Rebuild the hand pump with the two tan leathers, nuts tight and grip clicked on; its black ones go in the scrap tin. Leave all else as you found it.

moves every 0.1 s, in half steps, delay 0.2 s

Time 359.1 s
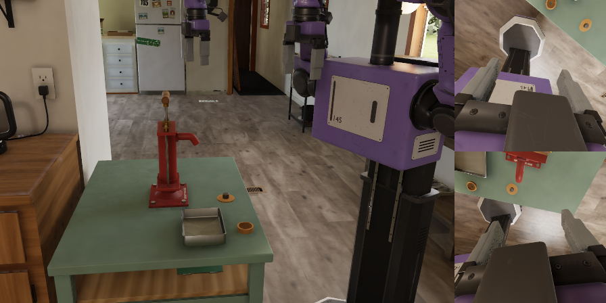C520 R477543582501600500448500586094e559484565 L549541511500600500448500586094e608491451

hold
B499500504
B496500513
B491500526
R503498497 B486500539
B483499551
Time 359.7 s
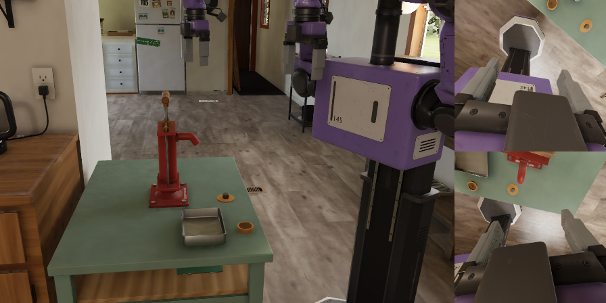C520 R477543579501600500446500584094e559484564 L550541510500600500446500584094e609491451

B480499561
L503500497 B477499568
R499500497 B475498573
B474498577
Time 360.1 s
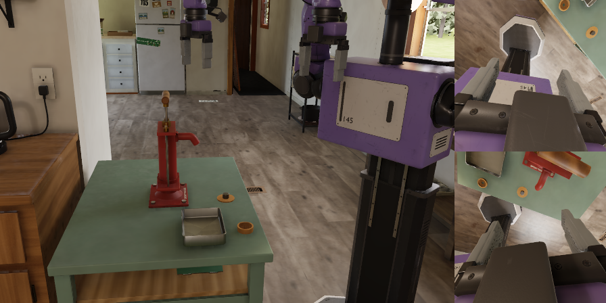C520 R479543561501600500434500575094e562484560 L562541504500600500434500575094e627491455

B474498577
B474498575
B475498572
B478498565
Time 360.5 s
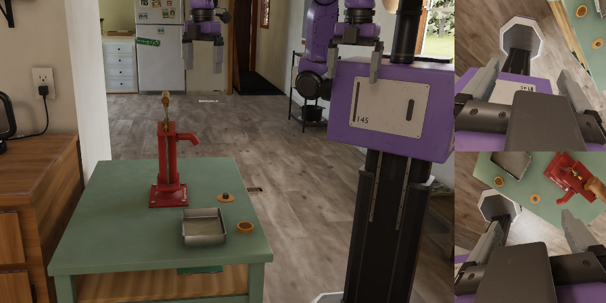C520 R486542535500600501418500558094e567484553 L580541499500600500418500558094e655491466

B481499556
B484499546
R497502501 B488499535
L497500501 B492500523
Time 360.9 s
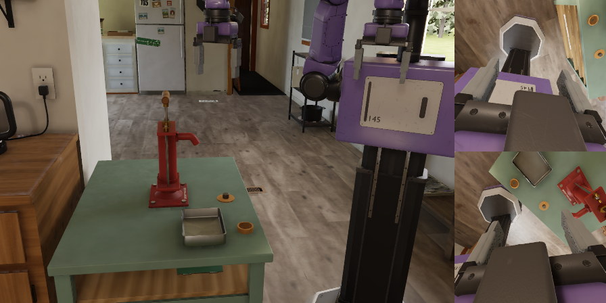C520 R496542516500600501409500541094e573484548 L596541498500600500409500541094e676491480

R497500501 B496500509
R497500503 L496500501 B496500496
B490500483
R499500504 B482500469
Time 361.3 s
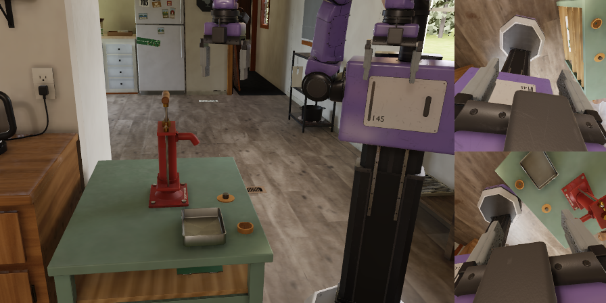C520 R500542511500600501407500536094e575484548 L600541499500600500407500536094e683491487

R501498511 B474501456
L502496511 B468501444
R501498511 B463502435
B459503428
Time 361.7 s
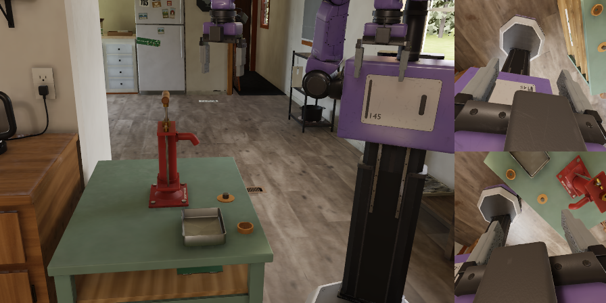C520 R499543533500600501411500545094e577484559 L597541510500600500411500545094e679491490

L500500500 B456503424
B455503424
B455503424
B457503426
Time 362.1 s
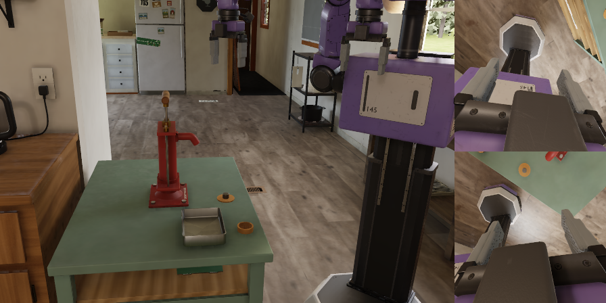C520 R504543580501600500422500563094e585484587 L595541537500600500422500563094e672491499

B460503433
B465502441
B471502452
B478501463
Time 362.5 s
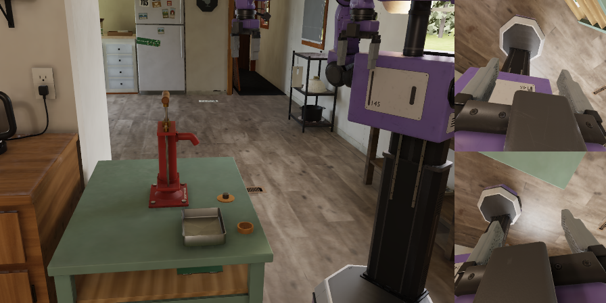C520 R519543625501600500438500578094e601484615 L599541563500600500438500578094e665491510

R498500493 B485501476
B493501489
R496502492 L498502493 B503501493
B515500488
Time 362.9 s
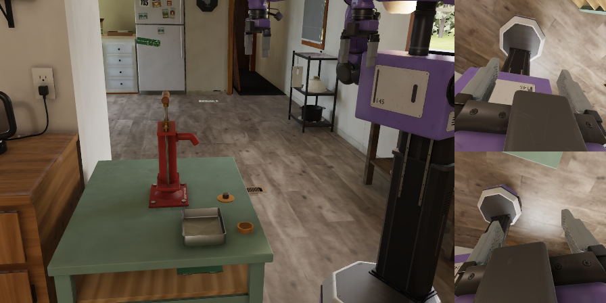C520 R530542644500600500446500584094e611484628 L603541575500600500446500584094e663491516

R494502494 B526500475
L491502497 B537499463
R493504502 L491502501 B547498453
B555498445
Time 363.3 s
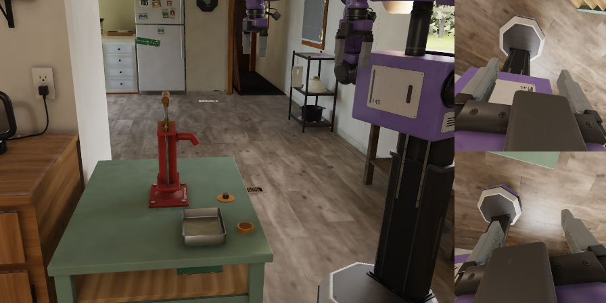C520 R526542645500600500450500586094e608484627 L596541573499600500450500586094e656491513

B561497441
B565496436
B566496434
B566496437
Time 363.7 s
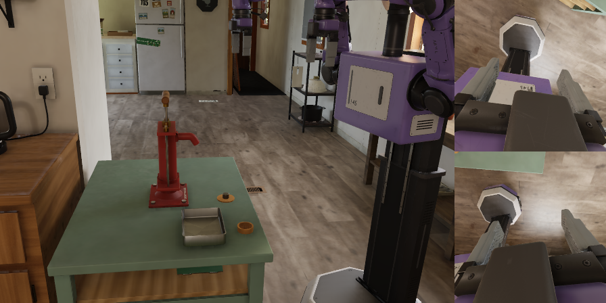C520 R513542657500600500464500593094e593484625 L571541574500600500464500593094e623491506

R501500504 B563496440
B558497444
B551497451
B543498460
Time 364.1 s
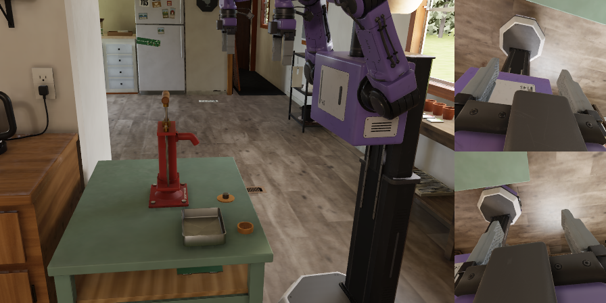C520 R501543673501600500483500599094e574484627 L542541581500600500483500599094e580491503

R504498499 B532498470
B520499481
B509499492
R508496496
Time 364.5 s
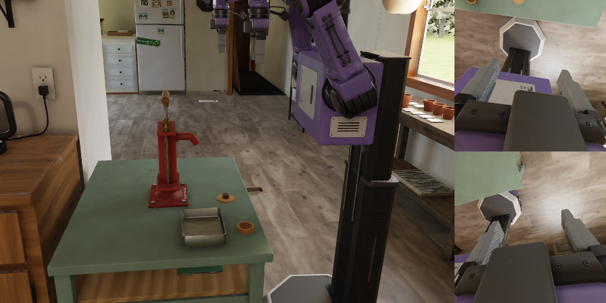C520 R495543684501600500494500600094e561484630 L525541587500600500494500600094e552491507

R506496496
hold
hold
L496500501
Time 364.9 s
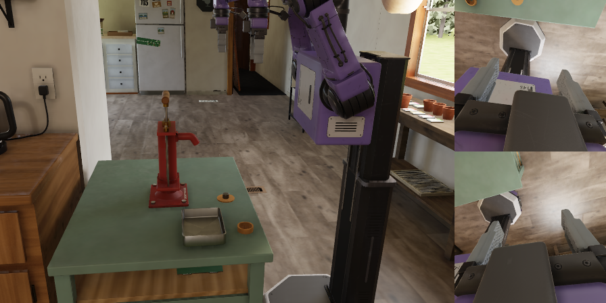C520 R496542684500600500495500600094e559484630 L526541587500600500495500600094e549491507

L498500499
hold
hold
hold
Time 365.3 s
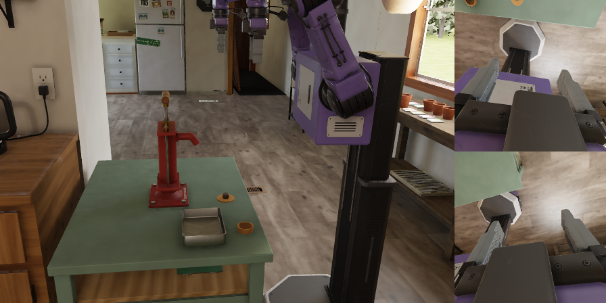C520 R495543684501600500495500600094e559484630 L525541588500600500495500600094e549491507

hold
B500500500
Le484510497
Le467520493
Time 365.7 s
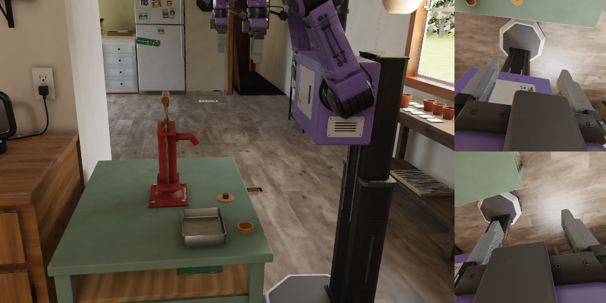C520 R495543684501600500495500600094e559484630 L525541587500600500495500600094e549491507

Le452530492
Le456530493
hold
hold
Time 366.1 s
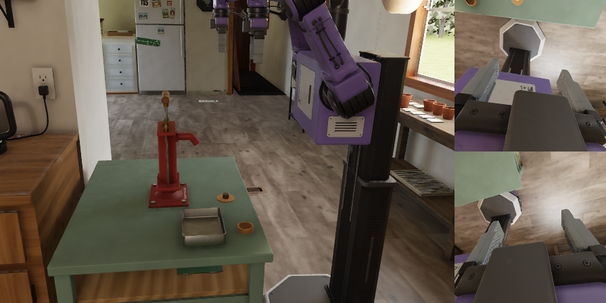C520 R495542684501600500495500600094e559484630 L525541587500600500495500600094e545493506

hold
hold
hold
hold
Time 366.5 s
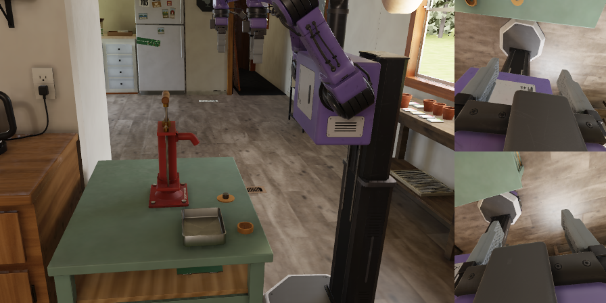C520 R495543684501600500495500600094e559484630 L525541587500600500495500600094e541496506

hold
R498500499500498500500
R496504499501494498500
R488508498503486499500
R480514495503476497500
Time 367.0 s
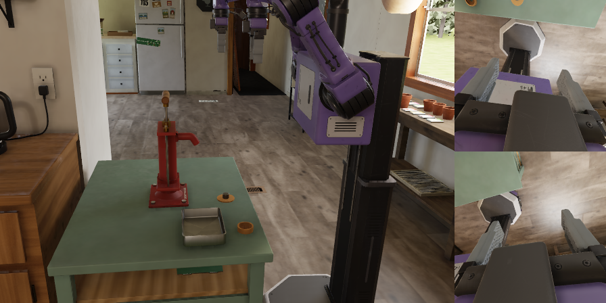C520 R495543684501600500494500600094e559484630 L525541587500600500495500600094e541496506

R468518493505466497500e493500521
R461522491506456496500e491500527
R449526487508444496500e489500532
R439528479509434499500e485502537
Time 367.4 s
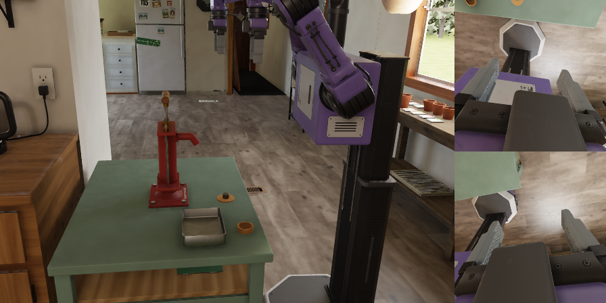C520 R493544683502600502484499599094e558484631 L525541587500600500495500600094e541496506

R427528473508424501500e484504541
R417528463509414503500e482506547
R406526453508406507500e481508550
R395522441509398511500e481510557
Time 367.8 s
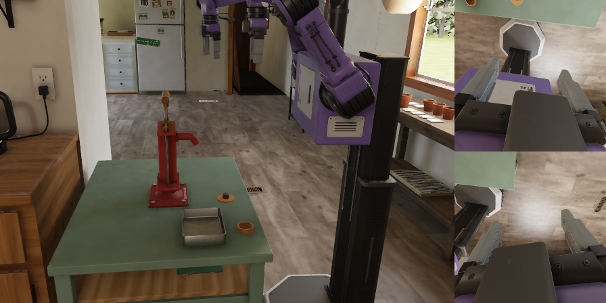C520 R484549680502600507452495587094e556484637 L525541587500600500495500600094e541496506

R385516429509392518500e481512561
R377510414510386527500e481514568
R371506401511380537500e483518575
R369502388513378549500e487524582
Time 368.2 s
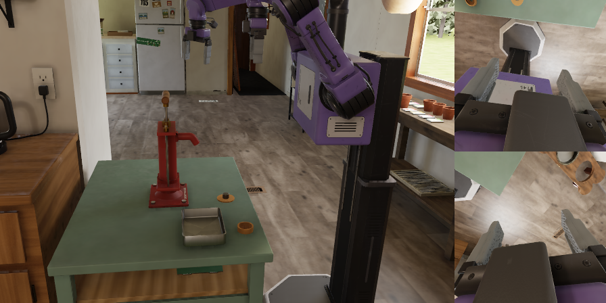C520 R468553672493599510414489549094e552486645 L525541587500600500495500600094e541496506

R376498380516380558500e492528586
R389494372517386567500e494530585
R406482367517394573500e500530582
R426468359517400580500e502530575
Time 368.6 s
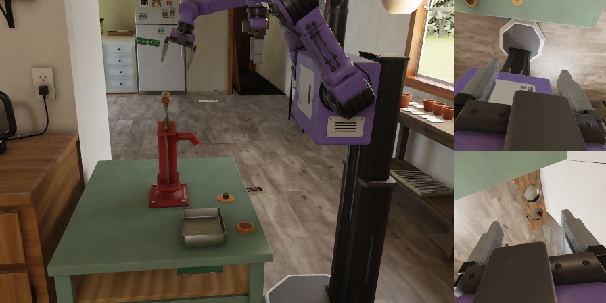C520 R448554656466594504407467486094e549489657 L525541587500600500495500600094e541496506

R443450352519404587500e503532566
R459432349523406592500e502530558
R475416350532406599500e498526544
R488408354542406607500e493518527
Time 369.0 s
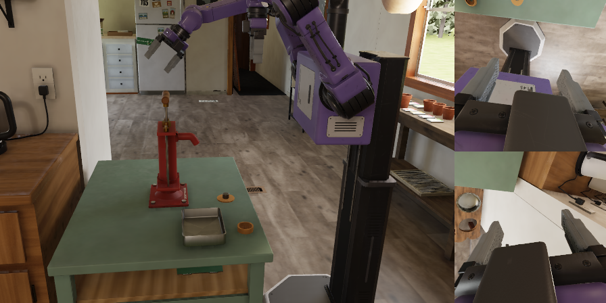C520 R434550634434574484449441438094e549494669 L525541587500600500495500600094e541496506

R499414360555402612500e485510506
R512436365574398612500e477502482
R525470371588394608500e468496464
R541502379596392602500e464496456
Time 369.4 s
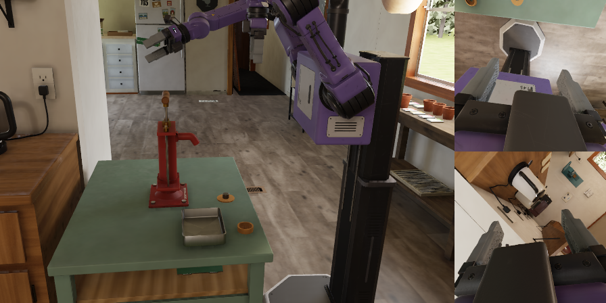C520 R430537612418537456521449417094e548497674 L525541588500600500495500600094e541496506

R562534386597388594500e461502459
R586552396593386587500e462508470
R606560411587382580500e463516483
R619558430580380576500e466522499
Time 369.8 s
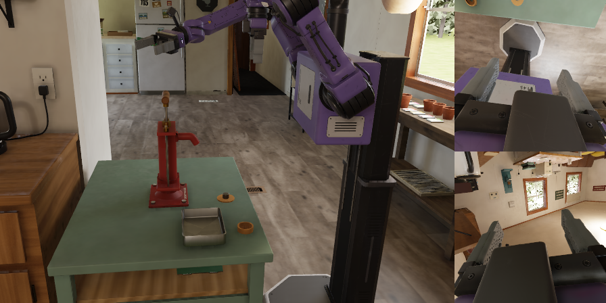C520 R435533592437522426577518439094e542497668 L525541587500600500495500600094e541496506

R622550457572382575500e468530512
R615540486564386572500e473534525
R598532516560394573500e478538535
R573524546556402572500e480540540
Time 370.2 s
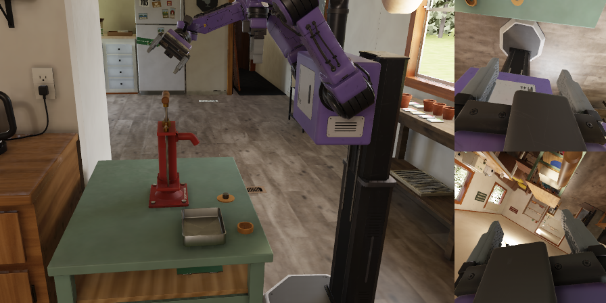C520 R453541579477540411574566511094e537500667 L525541587500600500495500600094e541496506

R546520570556412572500e484542541
R518514591555424569500e488540540
R494510606553436567500e492538537
R476506614553448562500e494536536
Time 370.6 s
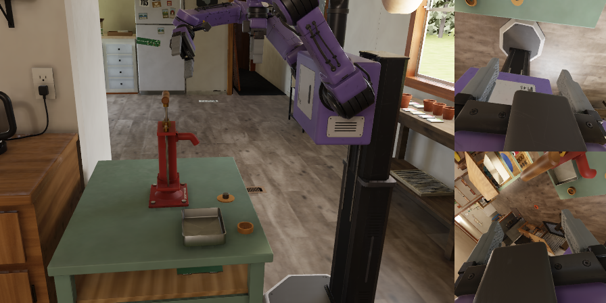C520 R466545584504563422522575562094e534506672 L525541587500600500495500600094e541496506

R462502618553458556500e495536532
R456498618552468552500e497532528
R451494614550476546500e496528524
R450490610545482541500e499524521
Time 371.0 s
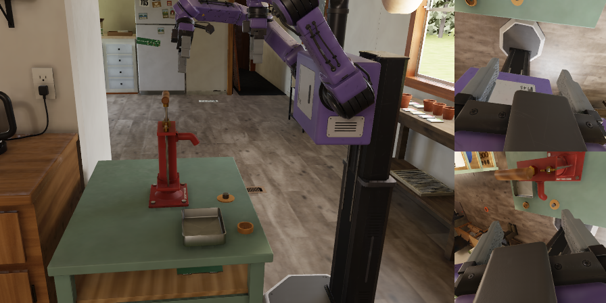C520 R464546600499583444475554580094e533512679 L525541587500600500495500600094e541496506

R454488603543488536500e498524518
R460484594537492529500e499520516
R465486583532494524500e499518515
R471486568527496520500e499514510
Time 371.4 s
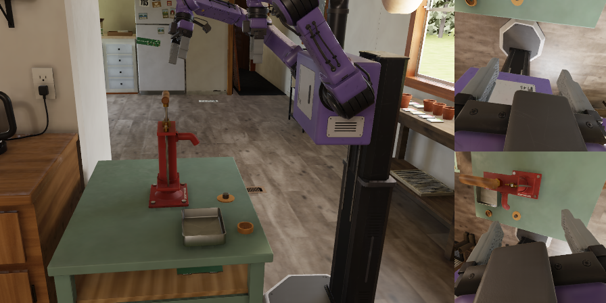C520 R456545618483592465455525586094e533516682 L525541587500600500495500600094e541496506

R477488556522498516500e499512508
R484490541515500511500e500508506
R490494524511500506500
hold
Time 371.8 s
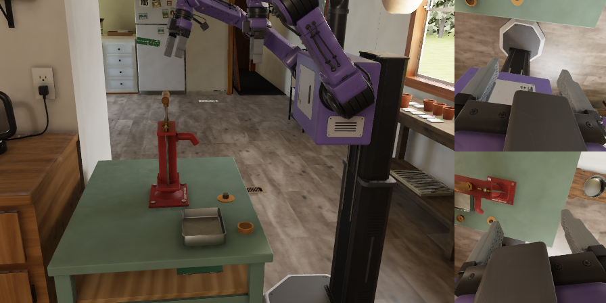C520 R451543630472594479451505587094e533519685 L525541588500600500495500600094e541496506

R499498504
hold
hold
hold
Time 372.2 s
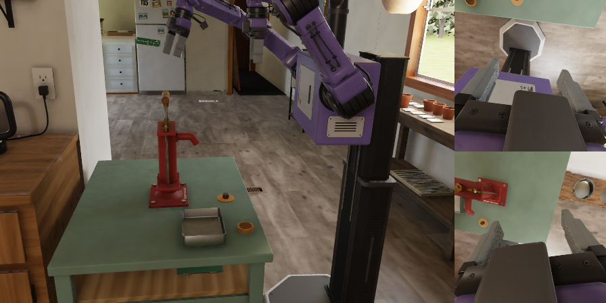C520 R450542633470594483451500587094e532519685 L525541587500600500495500600094e541496506

L477504494500514500460
L453510488500528500460
L430514483500540500460e455538491
L419518479500546500484e448546491
L414518479500550500500e448550493
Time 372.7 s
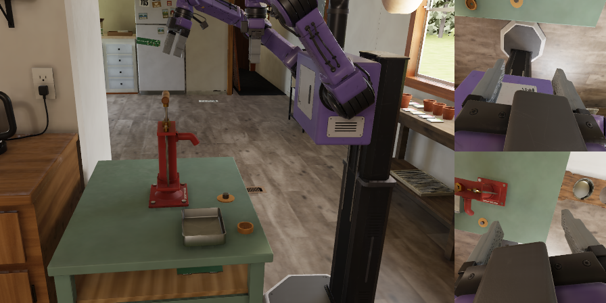C520 R450542633470594483451500587094e533519685 L522541587500600500500500600061e540497505

L412518479500550500500e451552494
L414518479500552500500
R501502496499500502460 L415518477500550500500
R504516482496500507460 L413518477499550502500
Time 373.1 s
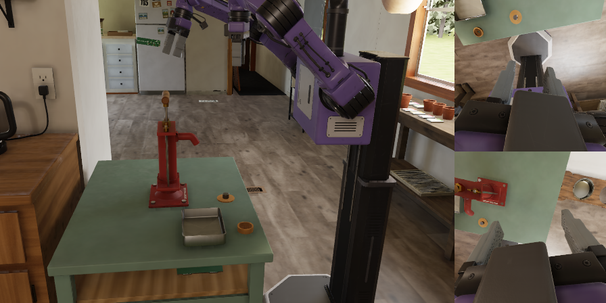C520 R450542633470594483451500587094e533519685 L509544583500600500526500596045e532505504

R510532463491500514460 L413518477499550502500e463552504
R517552438488500523472 L414518479499552502500
R523566419483500530500 L414520479500552500500
R525576407482500534500 L414520479500550500500
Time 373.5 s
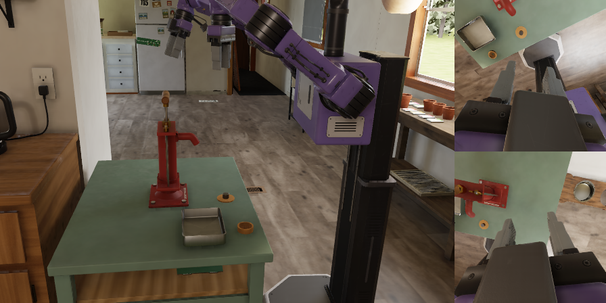C520 R450544631467593481451500587053e533520686 L495547580500600500552500585045e525512504

R527580401480500535500e512542534 L413520477500550500500e469550517
R528580398479500537500e504542525 L415522477499550502500e470552519
R529580396479500537500e497538516 L415524477499550502500e473552525
R529580396479498537500e488532504 L414526479499550502500e478546526
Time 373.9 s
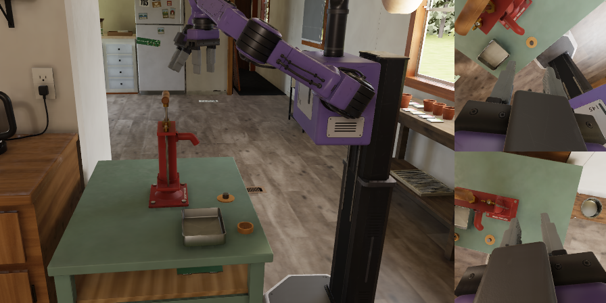C520 R454555617452584474452499587034e536526692 L482550576501600500574499567045e520520506

R530578394479498537500e477530494 L415528477500550500500e483536530
R528574391476498538500e462530481 L416534480502552501500
R525568388476498538500e446534467 L418540481502550501500e488534534
R515554382476498538500e431538449 L426542481501546503500e489530532
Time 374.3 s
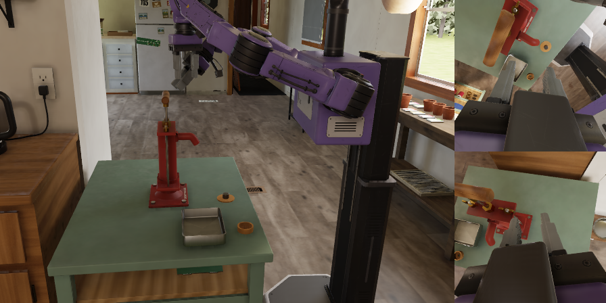C520 R458568601436569466452499588034e534531693 L468554573501600500590499544045e516528511

R504538381478496539500e424544438 L438540483499538502500
R494518392480496533500 L460530488499526502500
R489506414485498526500 L479516495
R491498446
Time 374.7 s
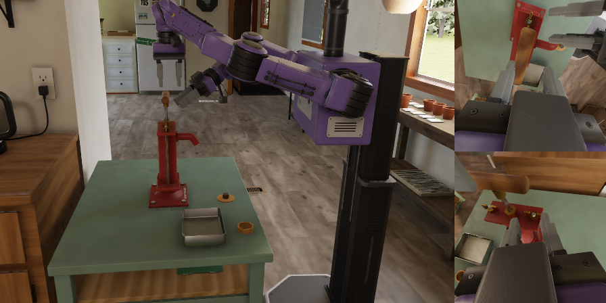C520 R461578584424550458451499587034e525537686 L456560570501600500598499519045e514533516

R494498473495500509500
hold
R499498497
hold
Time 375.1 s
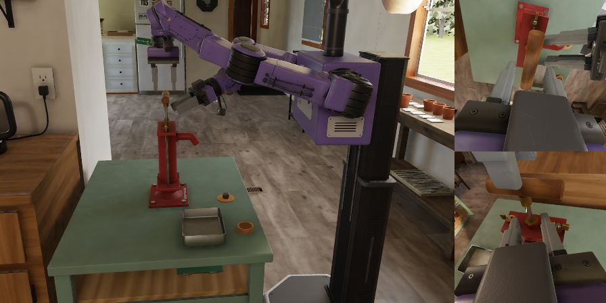C520 R460578573419538455451500587034e518540679 L453562569501600500599499513045e514534518

hold
R488504492 L501522498
R475510485 L501542498499500502500
R464516481 L501560498
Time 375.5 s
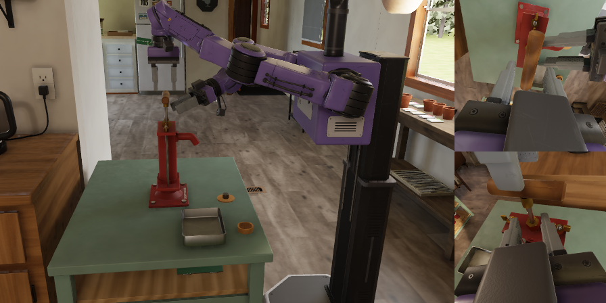C520 R459578572419537454451500587034e517541678 L453562569500600500599500513045e514534518

R458518480 L499560497
R459518478 L501544498
R464514481
R477510486 L502508501
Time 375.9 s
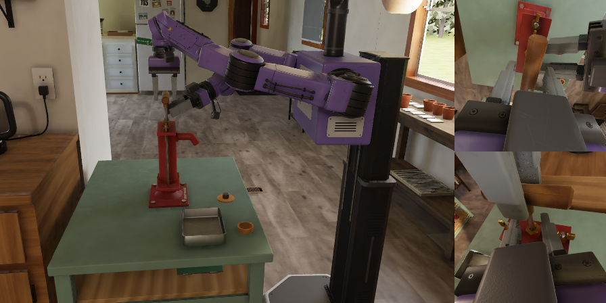C520 R454581569419537454451500587034e515542675 L453571569500600500599500513045e513538514

hold
R497502497
L500500500500500500460
L500500500500500500460
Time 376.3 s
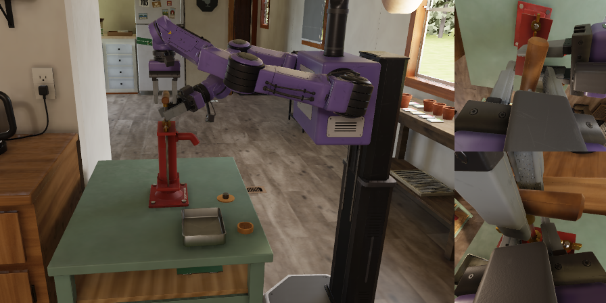C520 R450582567419537454450500587034e513543672 L453573569500600500599500513045e512540513

L500500500500500500472
hold
R500500500500500500466
hold
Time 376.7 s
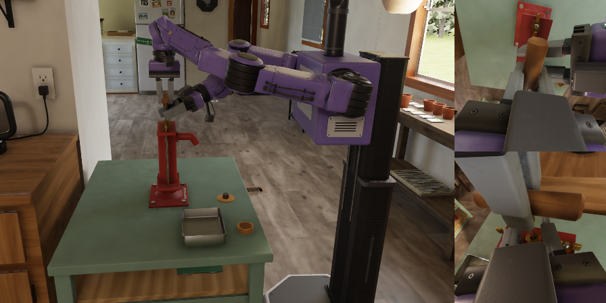C520 R450582567419537454451500587034e513543672 L453573569500600500599500513023e512540513

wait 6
L500496500
L500486500e500498506
L500472500e504490508
L500458500e504482514
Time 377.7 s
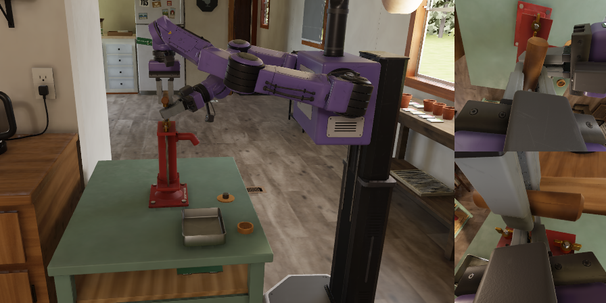C520 R450582567419537454450500587010e513543672 L453573569500600500599500513023e512540513

L502448501
L502452501
L500454500
L500458500
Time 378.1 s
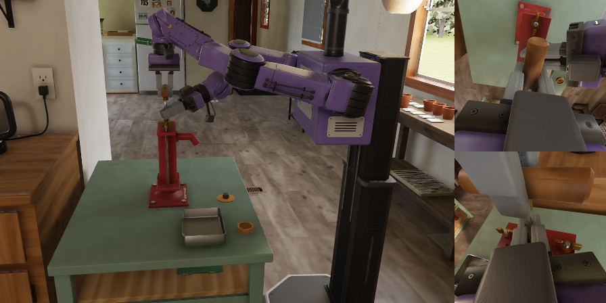C520 R450582567419537454450500587010e513543672 L453567569500600500599500513023e513537515

L500462500
L502474501
hold
L500494500
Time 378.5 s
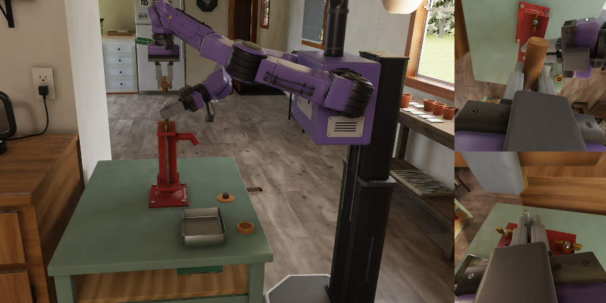C520 R450582567419537454450500587010e513543672 L453560569500600500599500514023e514533517

hold
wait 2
R500500500500500500525
hold
hold
